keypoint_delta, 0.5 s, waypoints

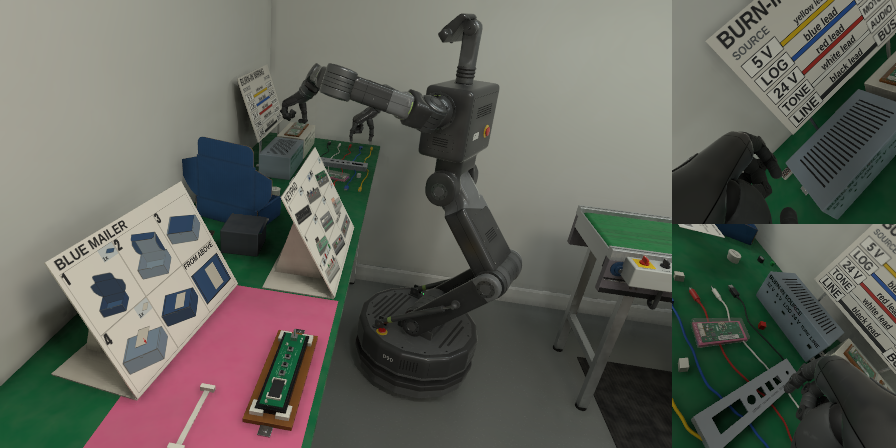R 159 598 2092, 0 100 0, -96 0 -27, 49, tips 15 3 124, 15 91 125, 6 43 74, -10 40 66, -21 39 60. L -120 489 1850, 3 100 8, 92 0 -40, 19, tips 16 -23 106, 17 -70 107, 7 -44 74, -10 -40 66, -22 -39 59. Base. Camera 726, 4 44 90, 100 -8 0

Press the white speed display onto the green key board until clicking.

R453539480486501522508500477i500500500m500500500r500500500l501500499 L405560497506499510495499506t500501500i500499501m500500501r500500500l500500501 B500500500
